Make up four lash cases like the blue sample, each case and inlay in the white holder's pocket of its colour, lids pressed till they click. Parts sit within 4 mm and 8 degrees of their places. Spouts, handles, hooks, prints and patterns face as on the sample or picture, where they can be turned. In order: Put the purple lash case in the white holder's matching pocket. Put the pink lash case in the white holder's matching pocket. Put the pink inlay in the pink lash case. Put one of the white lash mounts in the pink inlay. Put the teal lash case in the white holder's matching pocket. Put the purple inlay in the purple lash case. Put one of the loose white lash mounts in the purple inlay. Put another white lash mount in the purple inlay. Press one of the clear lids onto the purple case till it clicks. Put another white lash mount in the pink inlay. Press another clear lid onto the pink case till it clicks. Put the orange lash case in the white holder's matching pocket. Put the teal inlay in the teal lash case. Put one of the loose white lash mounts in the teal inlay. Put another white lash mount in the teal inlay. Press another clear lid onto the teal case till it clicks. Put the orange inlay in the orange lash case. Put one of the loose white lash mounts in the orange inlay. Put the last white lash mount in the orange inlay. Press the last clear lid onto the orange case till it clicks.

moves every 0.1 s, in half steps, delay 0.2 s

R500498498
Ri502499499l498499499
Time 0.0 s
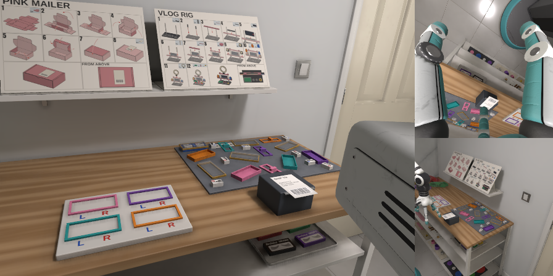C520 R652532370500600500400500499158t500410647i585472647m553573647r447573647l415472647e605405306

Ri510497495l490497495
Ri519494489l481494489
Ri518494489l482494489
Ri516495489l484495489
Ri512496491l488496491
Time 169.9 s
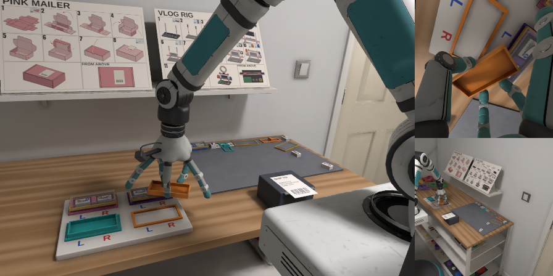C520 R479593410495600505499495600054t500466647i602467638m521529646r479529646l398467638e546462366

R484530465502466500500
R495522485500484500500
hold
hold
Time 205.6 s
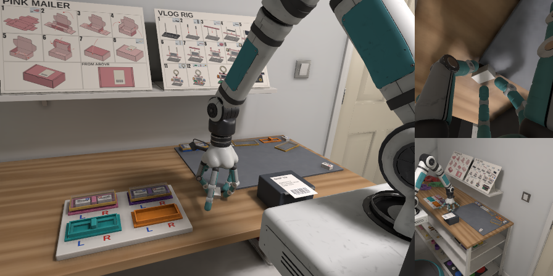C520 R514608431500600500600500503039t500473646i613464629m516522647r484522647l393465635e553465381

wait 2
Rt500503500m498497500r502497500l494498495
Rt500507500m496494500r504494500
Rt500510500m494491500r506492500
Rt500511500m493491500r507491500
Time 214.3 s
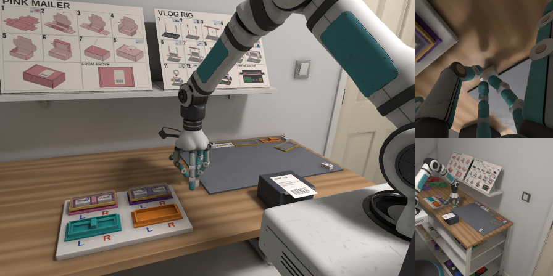C520 R493602447500600500593500537016t500484647i609465633m509513647r490513646l387463629e544474387

R499502496
R497500497
R495500495r500500501
R493500495m501501501
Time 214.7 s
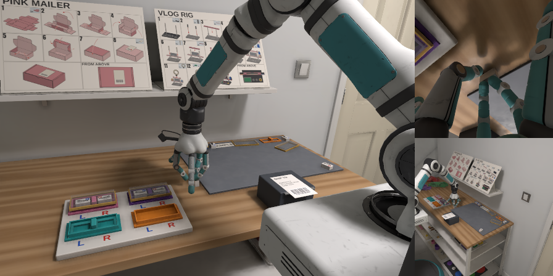C520 R492604447500600500593500537015t500484647i609465633m509512646r491513646l387463629e543475388

R493500495
R493500495r499501501
R492500493r499502501
R492500493m501502501
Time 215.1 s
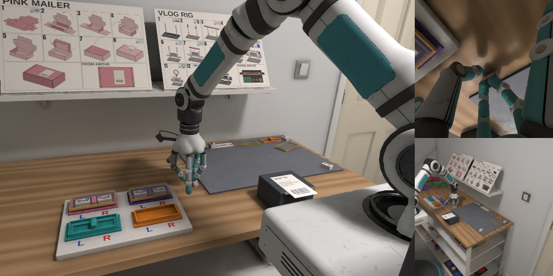C520 R490604446500600500593500537015t500484647i609465633m509512646r491512646l387463629e542476388

R495500495
R493500495m500501500
R489498494m499500500r500500499
R486496491
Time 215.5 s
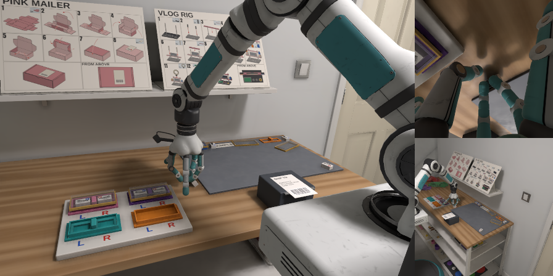C520 R489605445500600500593500537017t500484647i609465633m510514647r490513647l387463629e541476388

R490486494m500499500
R497478497
R502474500r500500501
R502476500
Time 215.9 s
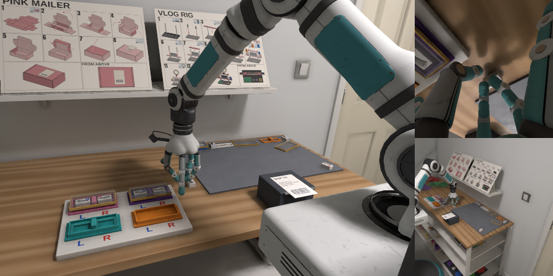C520 R486603444500600500593500537016t500484647i609465633m509513647r491513646l387463629e540477387

R502484500
hold
hold
Rt500499500m501501500r499501500
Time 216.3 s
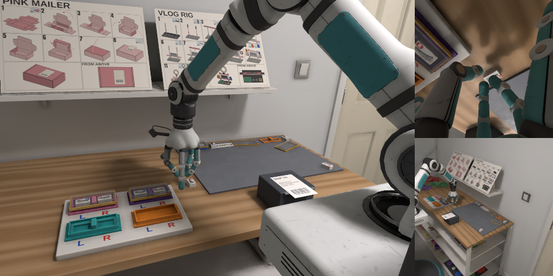C520 R486600444500600500593500537016t500484647i609465633m510513647r490513647l387463629e541475386

Rt500495500m503504500r497504500
Rt500492500m505507500r495506500
Rt500491500m505508500r494508500
Rm504506500r496506500
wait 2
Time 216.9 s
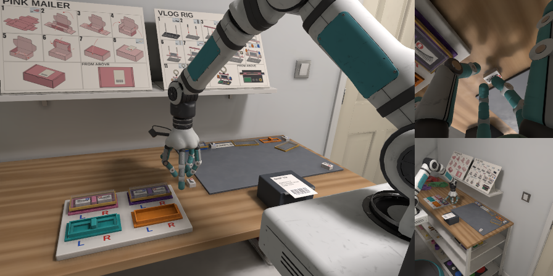C520 R486600444500600500593500537030t500476647i609465633m514518646r486518647l387463629e541475386

hold
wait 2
R520498506t500497500m502502500r498502500
R537500512t500493500m504505500r496505500
R542506513t500492500m505507500r495507500
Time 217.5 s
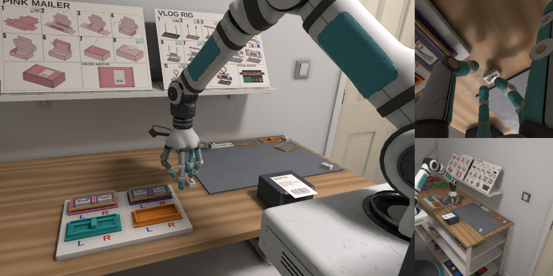C520 R486600444500600500593500537038t500473647i609465633m516522647r484522647l387463629e541475386

R533512511500502500500
R518510506m502503500r498503500
R508502500
hold
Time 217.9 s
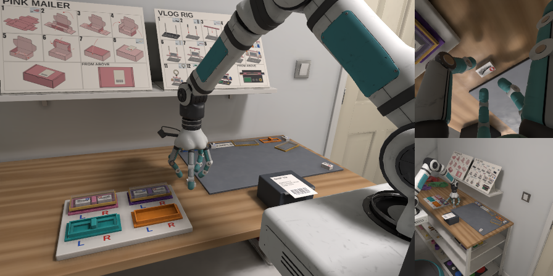C520 R493601447500600500593500537053t500466647i609465633m520528647r480528647l387463629e544474387

hold
R502516500t500503500m499499500r501498500
R502534500500498502500t500506500m497496500r503495500
R502532500t500509500m495493500r505493500
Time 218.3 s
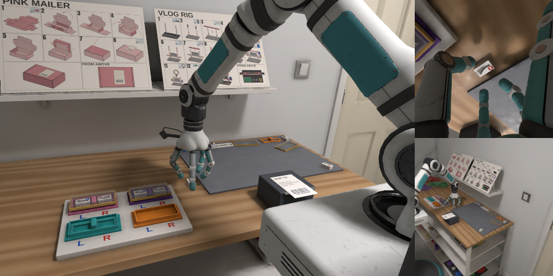C520 R493602447500600500593500536055t500465647i609465633m521529647r479529647l387463629e544474387

R504518499t500510500m494491500r507491500
Rt500511500m493491500r507491500
R502500498t500511500m493490500r507490500
Rt500506500m493490500
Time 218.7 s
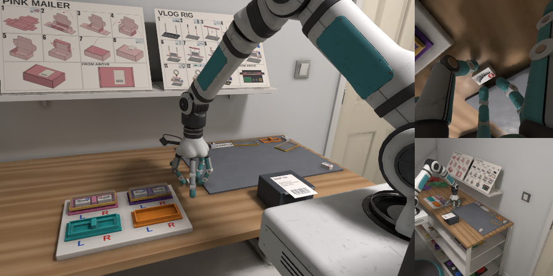C520 R493608447499600500593501537039t500474647i609465633m517523647r484522647l387463629e543477389

Rt500504499m496495499r504495499
Rt500505497i503499497m499498497r502497497l501500501
Ri501500499l505502505
R504496499i499500501m500498498l506502505
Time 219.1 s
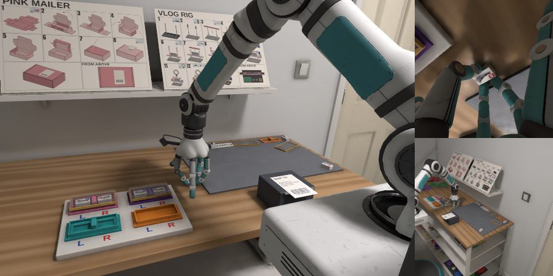C520 R493608447499600500593501537022t500481648i609465633m511515648r489515648l387463629e543477389

R504480499i499500501
R502462498500498500500i499500500r500496499l503501502
R491440486500490500500i499500500l505501503
R477430468500478500500
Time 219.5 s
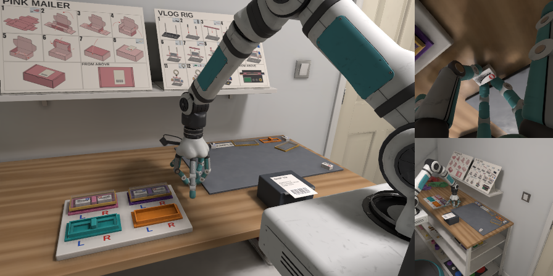C520 R493607447499600500593501537022t500482647i607465634m512516647r489516647l393465634e543476389

R454442438500456500500i496501503l504501503
R432466414500436500500
R422486402500426500500
R421496400500424500500
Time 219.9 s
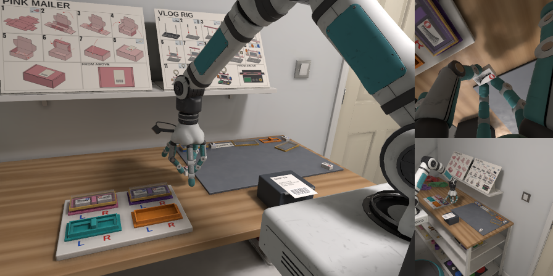C520 R488594440499600500585501553023t500482647i606466635m511516647r489516647l397466637e545470382

R423498398500426500500
R423498398500426500500
R423498400498426500500
R421498400498426500500
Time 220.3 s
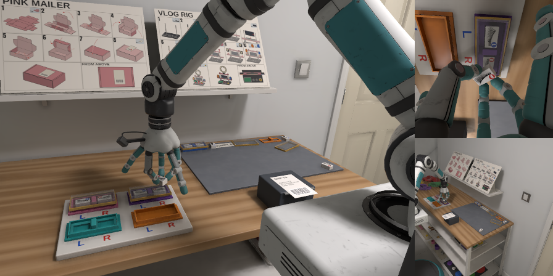C520 R470593419500600500544500590023t500482647i602467638m511516647r489516647l398467638e538469372

R424500404498428502500
R430504411498432502500
R451516433500450500500
R470524457500470500500
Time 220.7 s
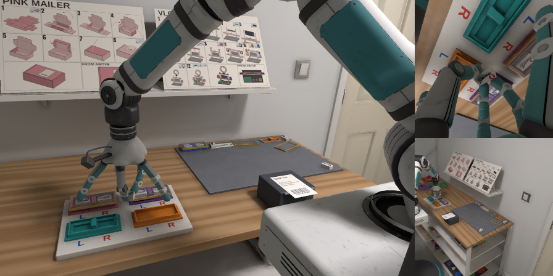C520 R453593398500600500490500599023t500482647i602467638m511516647r489516647l398467638e530472364

R488516482498486502500
R499504494m501497499
hold
hold
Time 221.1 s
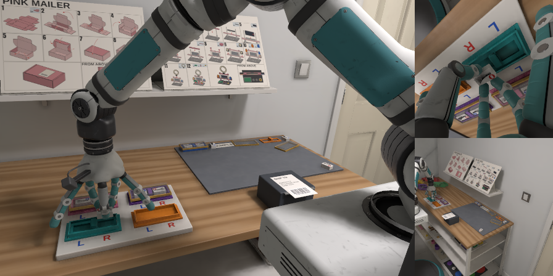C520 R445597388500600500464500593023t500482647i602467638m511516647r489516647l398467638e524476360

R503502497
R505506495
R505510495
R503512497
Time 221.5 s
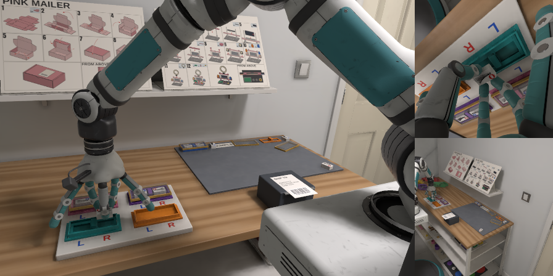C520 R445598388500600500464500593023t500482647i602467638m512516647r489516647l398467638e524476360

R504510499
R502506500
R502504500
hold
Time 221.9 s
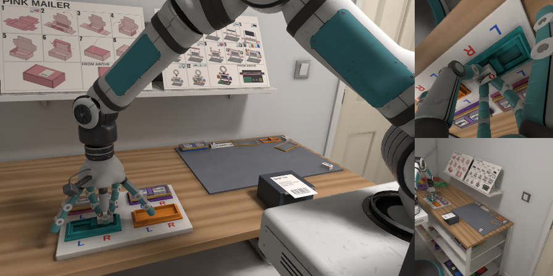C520 R445600387500600500464500593023t500482647i602467638m512516647r489516647l398467638e523477360

hold
R504498499
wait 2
R502498500t500504498r500497499
R502500500t500501500m500499500r500499500
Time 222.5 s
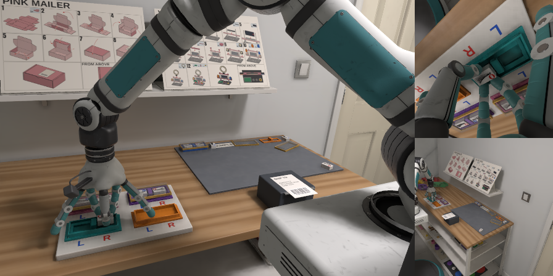C520 R445601387500600500464500593023t500482647i602467638m512516647r489516647l398467638e523477361

Rt500499500m500501500r500501500
Rm501501500r499501500
Rm501501500
Rt500499500m501501500r499501500
Rt500497500m502503500r498502500
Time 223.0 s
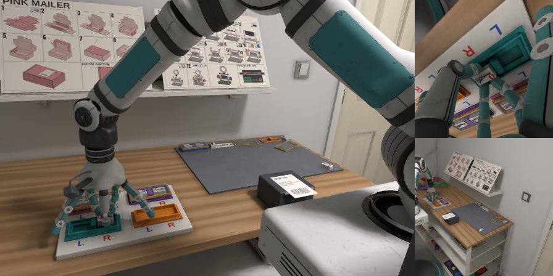C520 R445602387500600500464500593025t500480647i602467638m512517647r489517647l398467638e523477361

Rt500496500m502503500r498503500
Ri504499497m502502500r498502500l495499497
R502494500t500504499i511497491m499498500r502497499l489497491
R502480500t500507499i510497492m496494500r504493499l490497492
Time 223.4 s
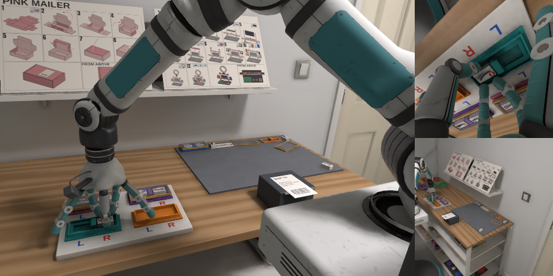C520 R445602387500600500464500593031t500477647i602467638m514520647r487519647l398467638e523477361

R507466503500504502500m494492500r506491500
R524460526503518505500t500505500m497495500r503496500
R543462556504536509500t500505500m497495500r503496500
R561476583505552513500t500501500m499499499r501499499
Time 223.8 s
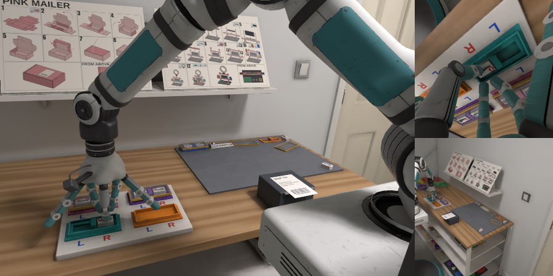C520 R446597388499600500466499594018t500483646i613463629m510514647r491513647l387464629e525475360

R574490598506564517500t500503498i498500501m497496498r503496498l502500501
R578498604507568521500t500501500i499500500m499498500r501498500l501500500
R578498604505568522500t500502499m499499499r501499499
R578500604501566522500t500502499i497501503m499499499r501499499l503501503
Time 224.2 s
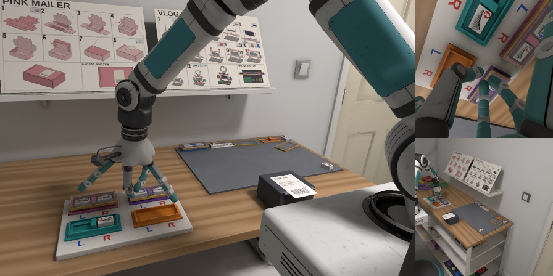C520 R459593407489599506507494600010t500487646i611464630m508511646r493510646l389464630e535468365

R580500605499566525500t500503499i498501503m498498499r501498499l502501503
R580500605498566527500i496501503l504501503
R580500604496566528500t500501500i495502504l505502504
R578500604494564528500i497501502l503501502
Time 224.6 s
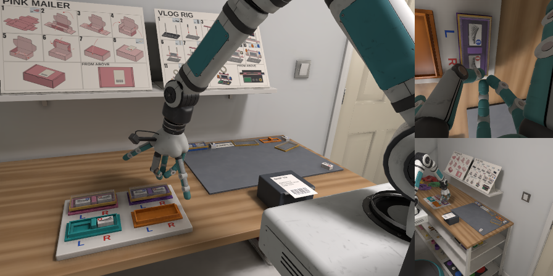C520 R475594430477596515555500584006t500489645i610464632m507509646r493509646l390464632e545464371

R578500606492564530500t500498501i507498494m500501500r500501500l493498494
R578502604490562531500t500498502i507498494m500501501r500502501l493498494
R575502600488558531500
R573502601489558533500i505499496l495498496
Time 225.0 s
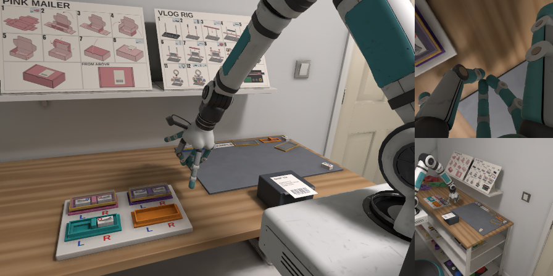C520 R491594453465591524585520548007t500489645i606465635m507509646r493508646l394465635e554464379

R569500602491560533500
R564502599493558534500i503499497
R558502596495556534500
R548502592497554533500
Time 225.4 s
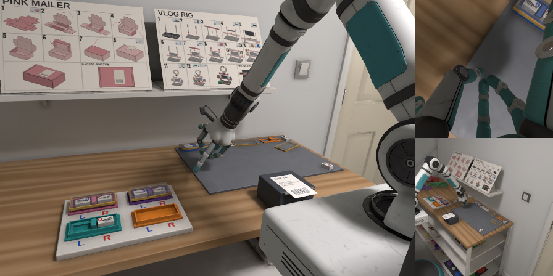C520 R506594475456584533589544506009t500488647i612464630m508510647r492510647l388463630e561467389

R540502590497552533500l499500499
R528504590499550533500
R514506591499548535500
R493508592499546535500
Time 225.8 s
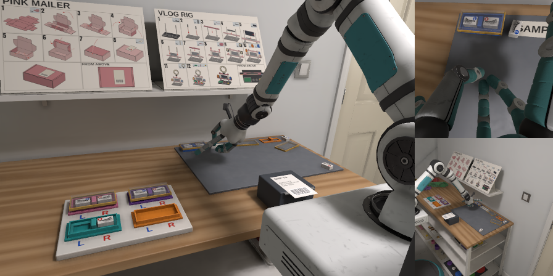C520 R516595496453574549571564472009t500488647i613464629m508510647r492510647l388464630e566473398

R477510591501544533500
R465508577502536526500
R465506557500526518500
R478500529500514510500
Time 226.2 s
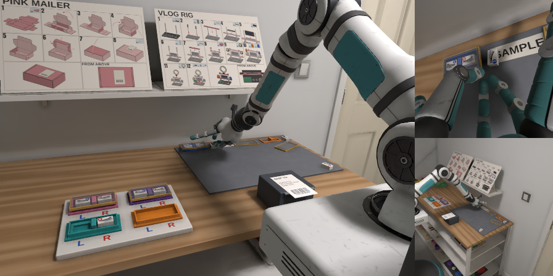C520 R514598516455563564541578452009t500488647i613463629m508510647r492510647l389464631e564484407

hold
R498496498502500502500
hold
hold
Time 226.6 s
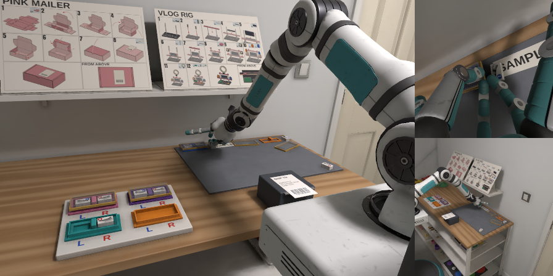C520 R510599522457560568532580449009t500488647i613463629m508510647r492510647l389464631e561489410

hold
hold
R503498516
R503502534
R505504542
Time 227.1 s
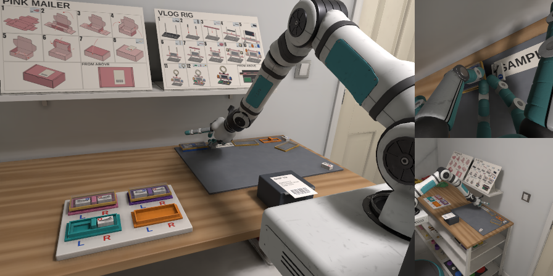C520 R510599522457560568532580449009t500488647i613463629m508510647r492510647l389464631e561490410

R504506538
R503512522
R501518506
R502514500
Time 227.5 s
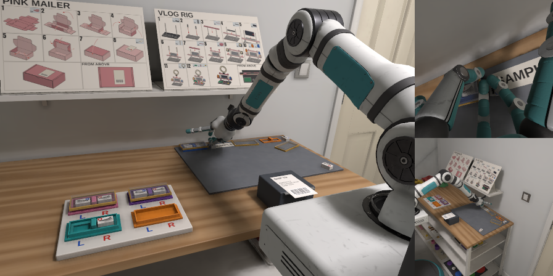C520 R510600530457560568532580449009t500488647i613463629m508510647r492510647l389464631e561495414

R502504498
R506504489498500498500
R508502478493500495500
R511500473490500494500r501503501
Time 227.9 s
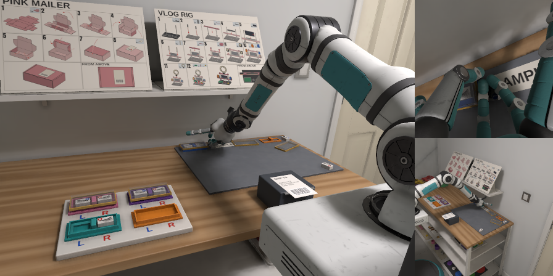C520 R510602531457560568532580449007t500488647i613463629m507509647r493508646l389464631e561498415

R511498473490500494500
R511500473490500494500r501503501
R509496476493500495500m499503501
R507484484495500497500
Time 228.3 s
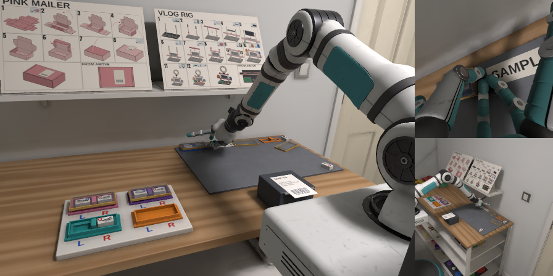C520 R512603526459565564535576445007t500488647i613463629m507508646r493508646l389464631e561494413

R504472489
R496472480m500500499r501500500
R489480468r500499500
R483484461
